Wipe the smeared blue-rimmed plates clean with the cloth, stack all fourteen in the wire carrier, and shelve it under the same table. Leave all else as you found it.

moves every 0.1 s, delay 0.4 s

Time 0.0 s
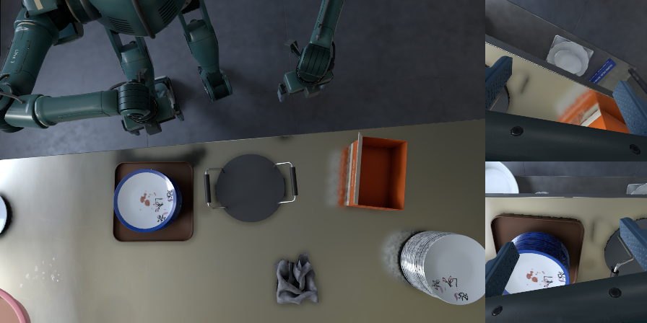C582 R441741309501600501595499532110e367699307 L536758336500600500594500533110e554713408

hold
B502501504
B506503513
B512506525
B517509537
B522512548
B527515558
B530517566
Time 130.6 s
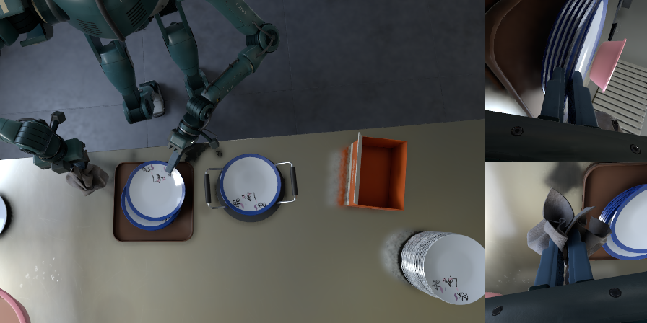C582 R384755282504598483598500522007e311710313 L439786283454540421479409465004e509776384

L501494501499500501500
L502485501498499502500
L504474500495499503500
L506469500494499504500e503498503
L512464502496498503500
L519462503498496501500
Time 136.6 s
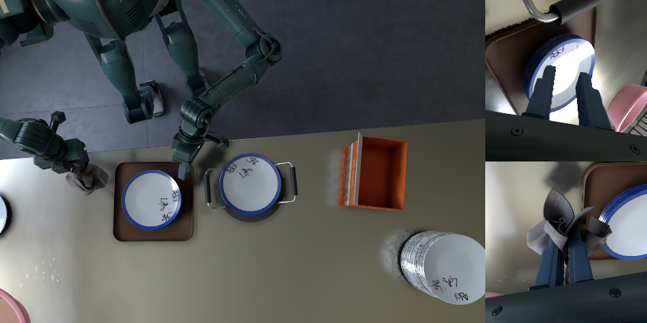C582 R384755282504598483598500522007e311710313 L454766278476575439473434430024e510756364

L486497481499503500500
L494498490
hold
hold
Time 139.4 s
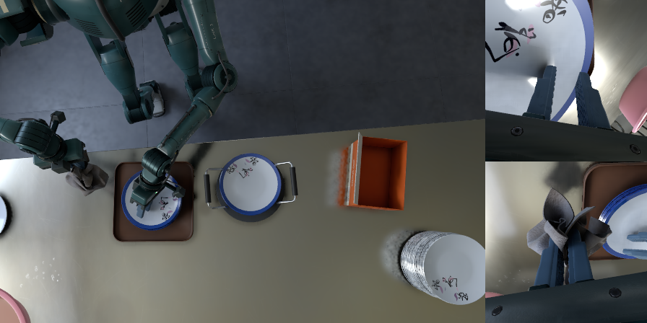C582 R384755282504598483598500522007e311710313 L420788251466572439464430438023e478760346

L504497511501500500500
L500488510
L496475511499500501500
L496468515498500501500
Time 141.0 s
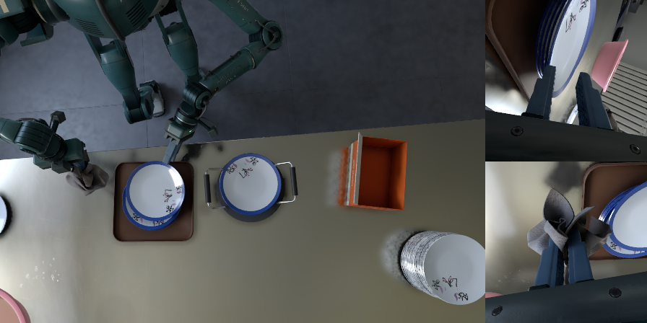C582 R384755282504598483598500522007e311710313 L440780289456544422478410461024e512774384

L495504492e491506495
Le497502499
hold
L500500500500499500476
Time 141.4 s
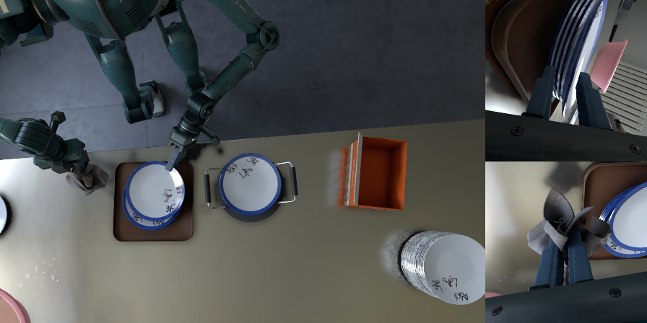C582 R384755282504598483598500522007e311710313 L440787285455541421480409464024e510777386

L500500500
hold
hold
hold
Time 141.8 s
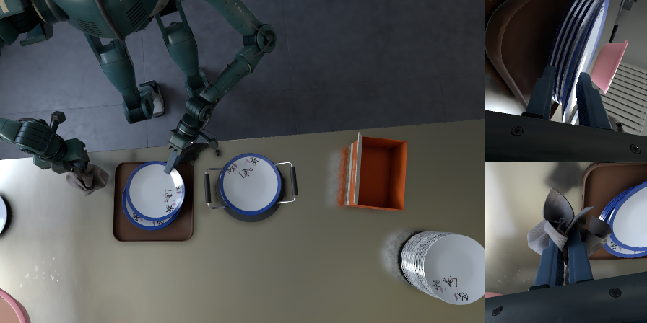C582 R384755282504598483598500522007e311710313 L438788283455541421480409464024e507778385

hold
hold
hold
L501503501501500500500
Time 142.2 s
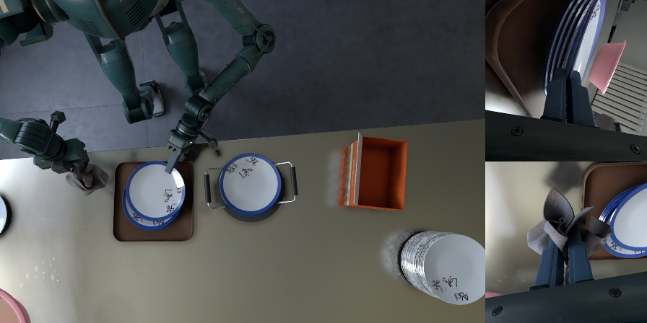C582 R384755282504598483598500522007e311710313 L438787282455540420480408465003e507779385

L501498501500500501500
L502489501498500502500
L503478501496500502500
L504470501493500503500
L508466502494499503500
L514462503497498502500
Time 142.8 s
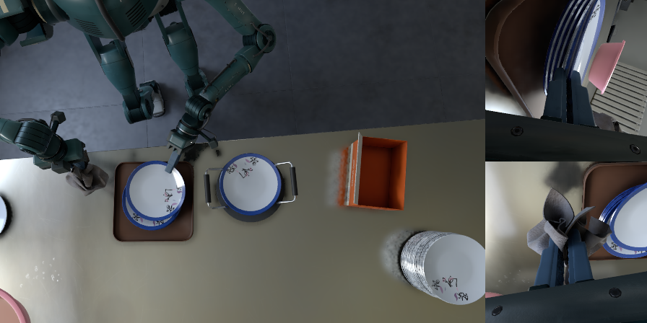C582 R384755282504598483598500522007e311710313 L438787283455540420481408465003e507779385

L523461504499495501500
L533464504499493501500
L542475504499491501500
L549488504499489501500
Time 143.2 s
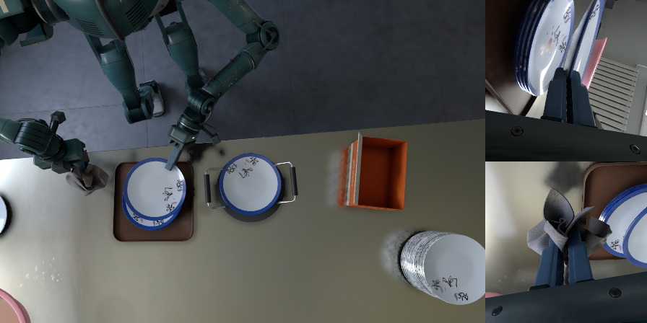C582 R384755282504598483598500522007e311710313 L441774283455533417484405471003e510777386

L551497505499489500500
L552500505499489500500
L553501505499488501500
L552501505499488500500
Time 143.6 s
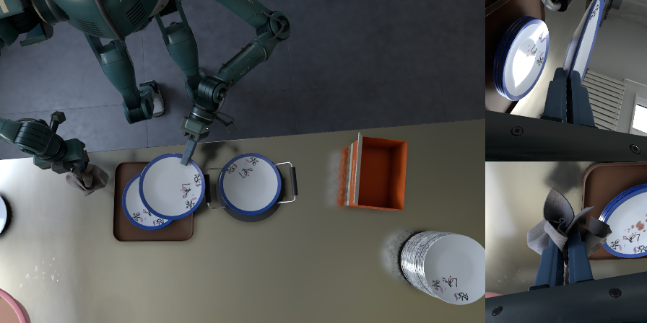C582 R384755282504598483598500522007e311710313 L457761285465532412488405470003e517769389

L551501505499489500500e508492523
L548501504500489500500
L540501504500491500500
L528500503499494500500
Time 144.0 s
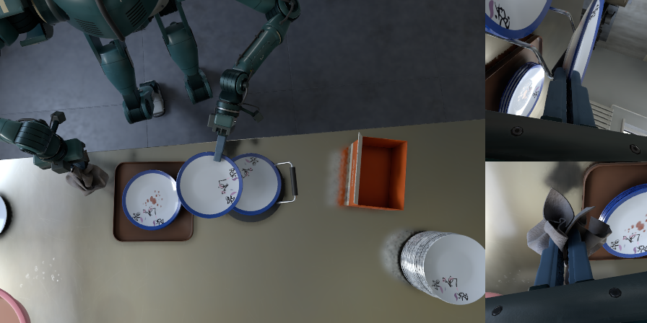C582 R384755282504598483598500522007e311710313 L480761288480532407494405469003e524765401

L516500502499496500500
hold
L501499500
hold
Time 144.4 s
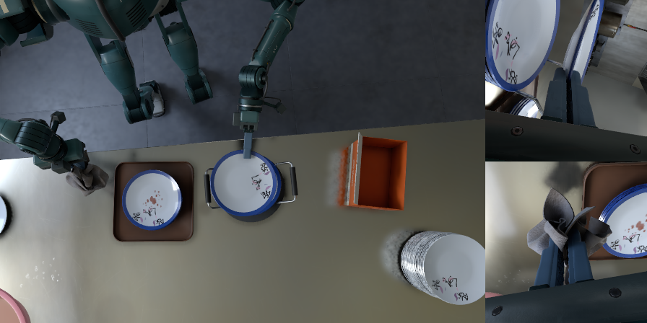C582 R384755282504598483598500522007e311710313 L499762290494532406498405468003e527761410

hold
R508503497 L500509498502500500500
R516506492 L499519496506500500500
R527510487499500500500 L499526496508500500500
R535512483 L499528497507500500500
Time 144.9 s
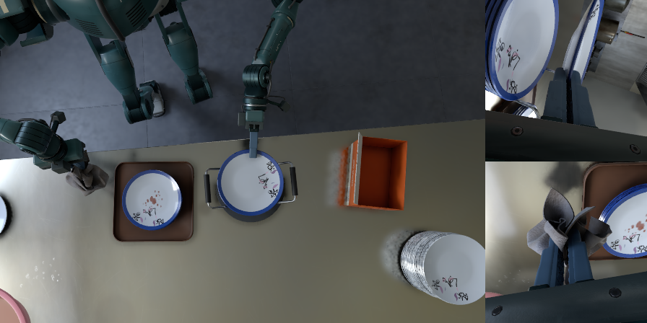C582 R384755282504598483598500522007e311710313 L502762290496532405499405468003e528760411

R541514480 L500523499
R543515479499500500500e544503486 L501516500502500500516
R544515479e545503489 L500507500
R544516479498500499500e545505492
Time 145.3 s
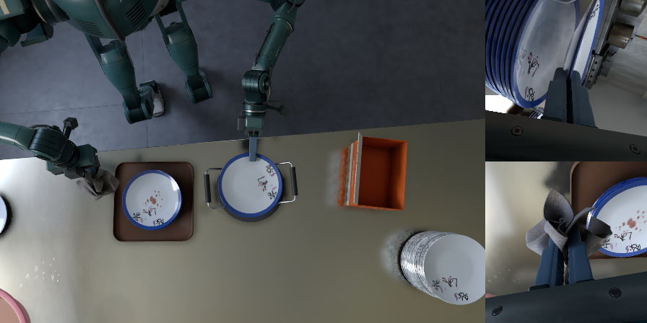C582 R391757279504598482598500522007e317711310 L502769289496540408499408460003e527761409

R542519480
R538522482
R526529487 L500500500
R513536493498499500500
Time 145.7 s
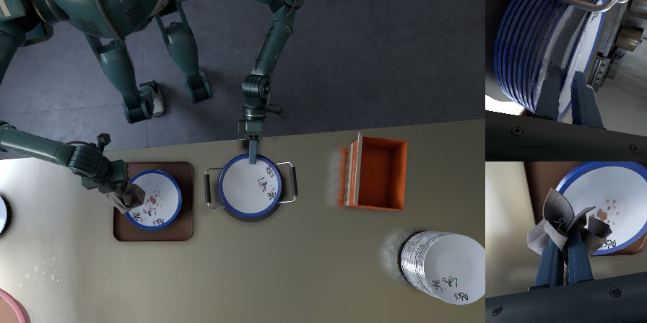C582 R412764269504598482598500522007e336712304 L502777288496544410499410456018e526762408

R504536497
R501531499
R500524500
R500516500
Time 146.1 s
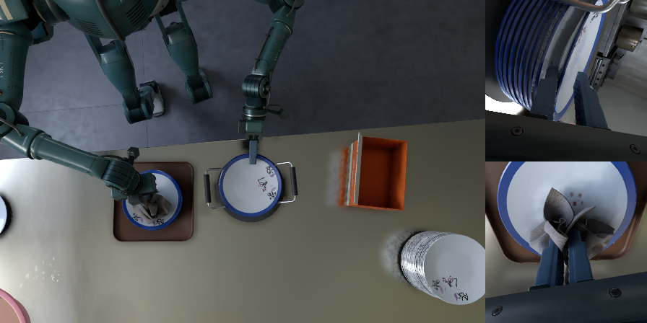C582 R426776262504598481598500522007e354718302 L502777288496544410499410456019e526762408

R500508500
hold
R499502501501500500500
hold
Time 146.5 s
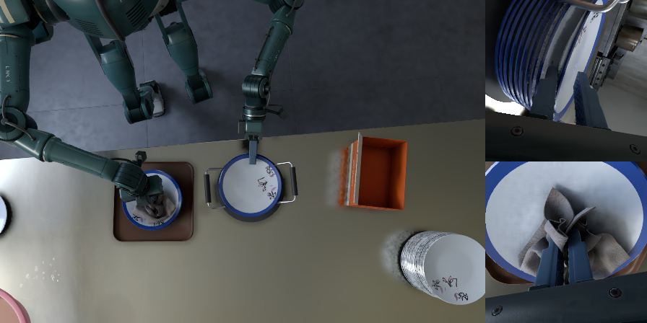C582 R426788262504598479598501522007e356724302 L502777288496544410499410456019e526762408

hold
R507503503 L500500504506500499500
R514503503 L499500508513500499500
R513503495 L499501509517500499500
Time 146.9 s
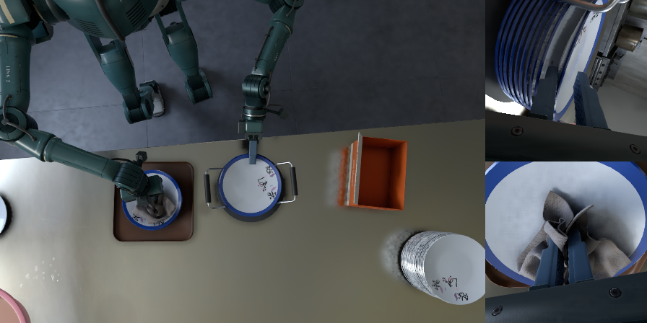C582 R426789262505598480598500522007e356725302 L502777289496544410499410456019e526762408

R506503486 L500503509518501500500
R494503485 L500503509518501500500
R484503488 L500505510518500499506
R479503496 L500507514516500499500
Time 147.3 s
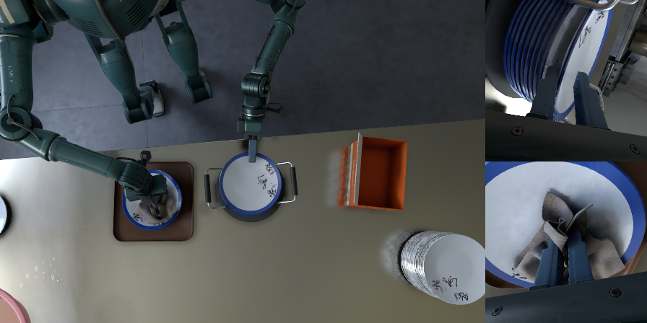C582 R430789262504598480598500522007e358726302 L502777291497555417498417445019e527760407

R478503505 L500503516512500499500
R482503513 L500491516
R490503519 L497479514500500500500
R500503521 L487479508497502501500
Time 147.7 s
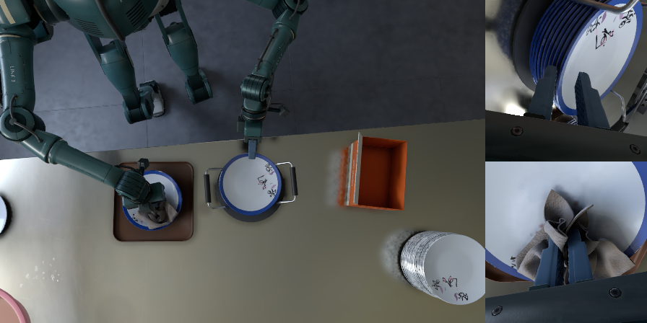C582 R427789257505598480598500522007e360726303 L502778295497575434497434425024e528756400

R508503520 L480486502497504501500
R516503514 L484494499499504500500
R520503506
R520503496 L500500500
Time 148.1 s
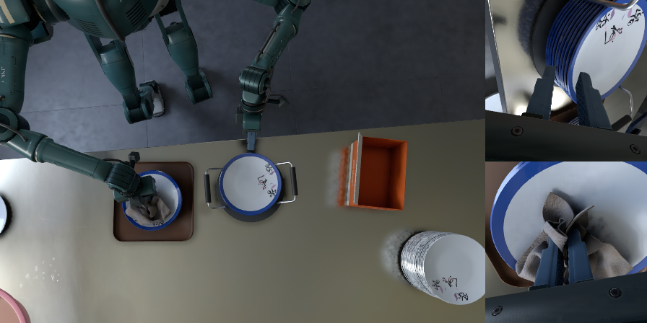C582 R421789262505598479598500522007e350725302 L501773302497579439496439421024e530752400

R517503488
R508503482
R499503479
R490503481
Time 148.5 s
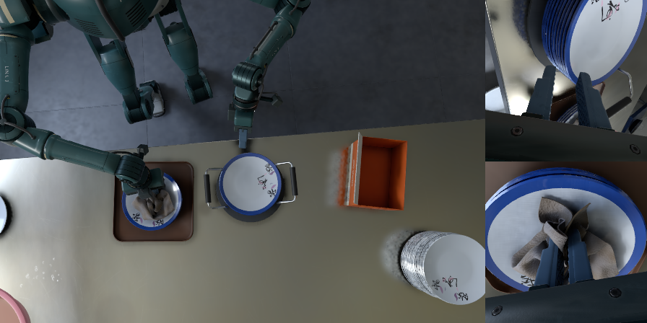C582 R428789266504598479598500522007e355725302 L495771302495578438493437422024e529752399

R483503487
R478503496
R478503505
R483503513
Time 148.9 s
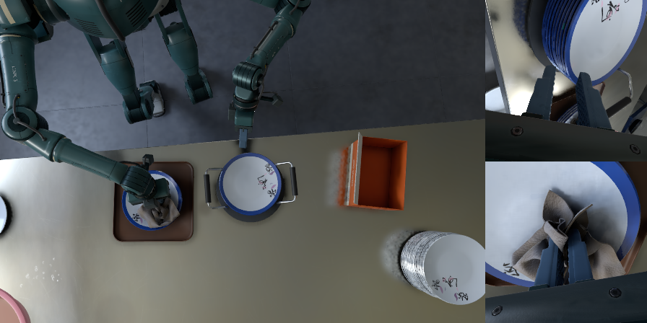C582 R431789259505598480598500522007e362726303 L495771302495578438493437422024e529752399

R490503519 L498500499
R499503521 L487499498499502500500
R508503519 L475498496498505500500
R516503513 L470497494499506500500
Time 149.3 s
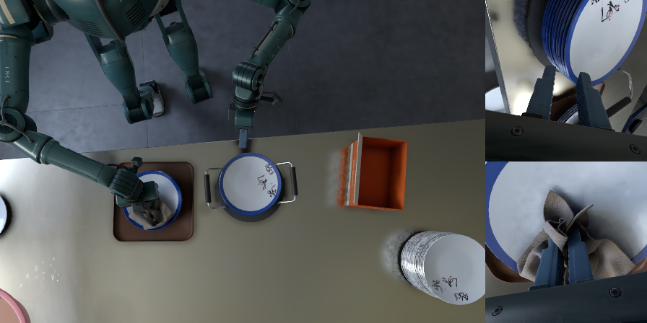C582 R423789258505598479598500522007e354726302 L495771302494578438493437422024e529752399

R521503506 L470497494499506501500
R520503496 L470497492498506501500
R516503488 L471498490498506500500
R508503482 L472497488499506500500
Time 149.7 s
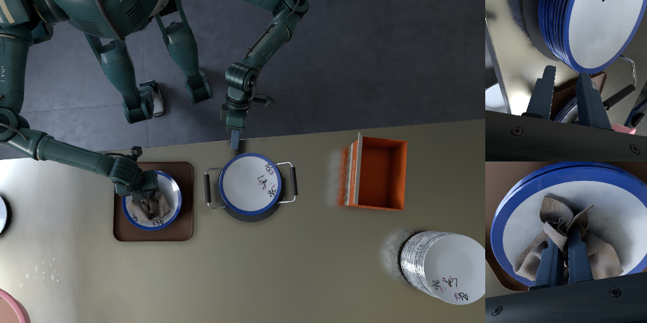C582 R424789266505598479598500522007e350725302 L488770300492577437490436424024e528753397

R500503479 L473497486499506500500
R490503481 L474497483499505500500
R484502487 L476498481500504500500
R485495494 L477498479500504500500
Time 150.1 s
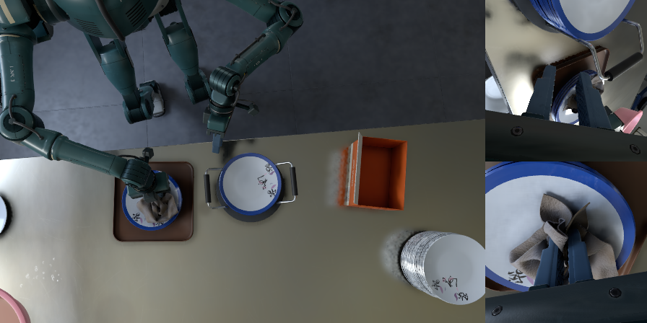C582 R431789263504598480598500522007e359726303 L475769297485575436483434426024e525756388

R489485502 L479498478500505500500
R490471508 L481497478500504500500
R486461512 L481497478499504500500
R477463516499500500500 L481497478499504501500
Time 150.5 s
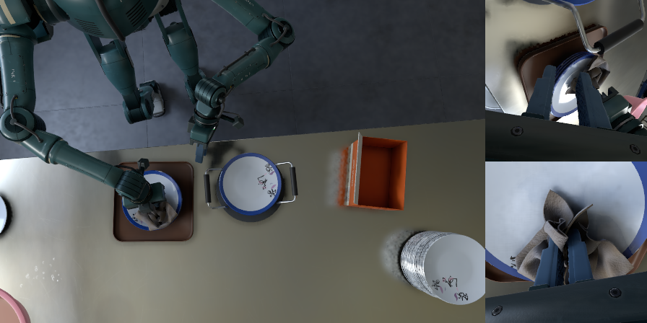C582 R427789256505598480598500522007e360727303 L464767289481575437478434428024e519758377

R469469520498501499500 L480498477500504501500
R463477523498501499500 L480498477500504500500
R458484524497500500500e450487510 L480498477499504500500
R456488524497500500500 L481498477499504500500
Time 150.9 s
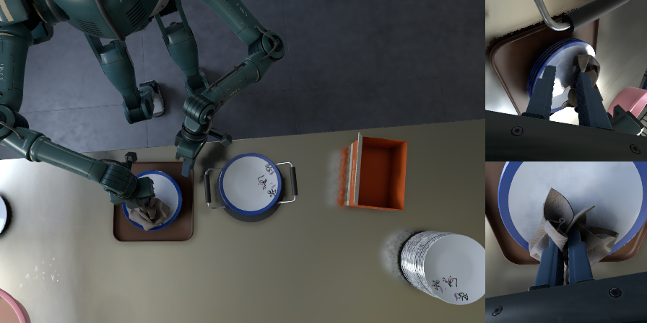C582 R422776260505598479597500522007e352721302 L455766279476575438473434430024e512757367

R457489524498500499500 L481497478499504500500
R459490523498500499500 L481497478499504500500
R462491521497500500500 L482498478500504500500
R471493517 L484498481500503500500
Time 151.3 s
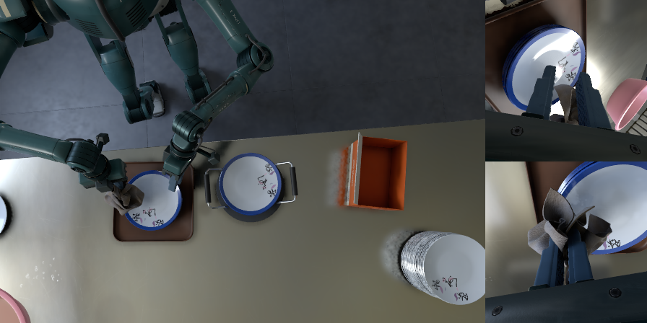C582 R405767270506597474598500522007e332714304 L447766268472575440469433432024e503755358

R481496511 L487498486499502500500
R491498505500500500500 L494500492
L498500497
L500500500500500500500
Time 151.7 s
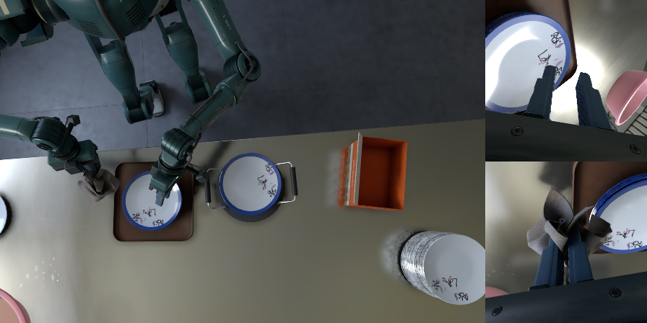C582 R387762280507595470598500522007e312713312 L439765258468574441465433434024e495752350

hold
L501500500
hold
hold
hold
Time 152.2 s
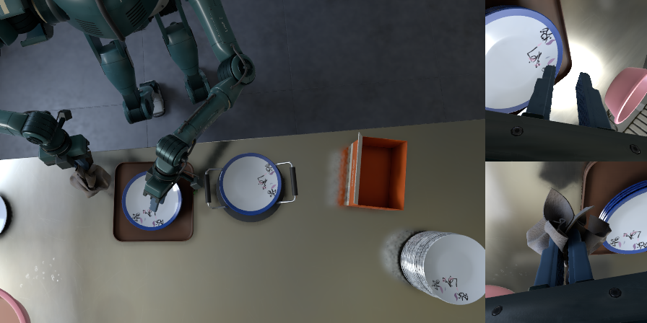C582 R384761282507595470598500522007e307713315 L436765256467574441464433435024e491750347

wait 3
L495506498
L488513496
L480522493
L474529490499500501500
L472533489
L474532490498500501500
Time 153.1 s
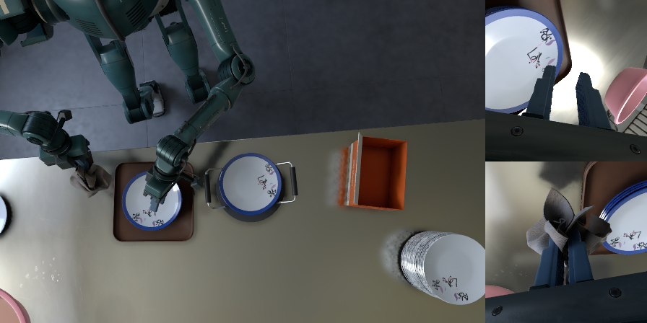C582 R384762282507595470598500522007e307713315 L436765255468574441464433435024e490750347

L482531494
L492527497
L498521499
L500514501
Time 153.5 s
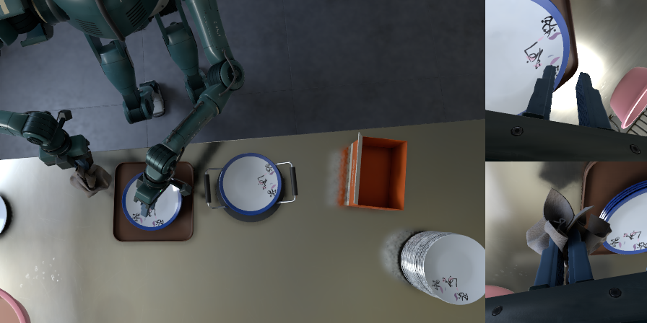C582 R384762282507595470598500522007e307713315 L427776252467573441465432436024e482755345

L503507505
L506504510
L509504513
L509504514
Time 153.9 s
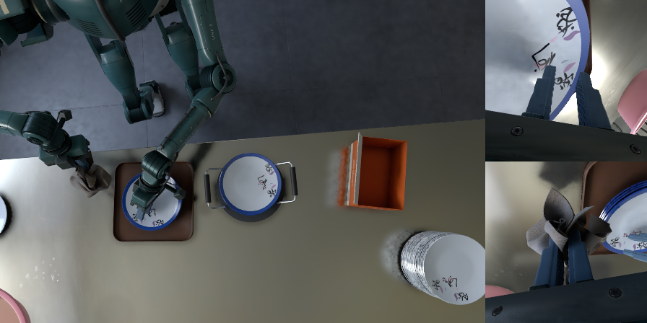C582 R384762282507595470598500522007e307713315 L420789249466572440465431437024e477759346

L509505514
L508504513
L504498511
L498490510501500499500
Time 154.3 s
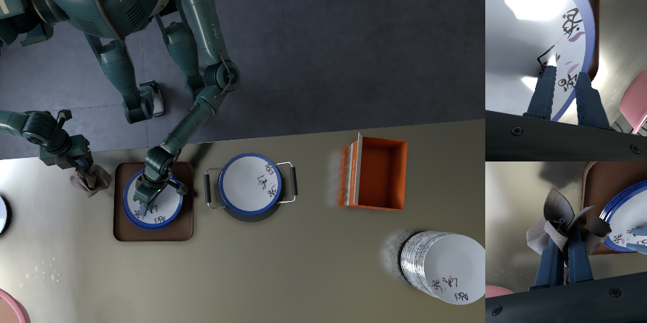C582 R384761282507595470598500522007e307713315 L422790253466572439465430437022e481762348

L493478510500500500500
L491470512498500501500
L497473518496500502500
L505479525495500503500
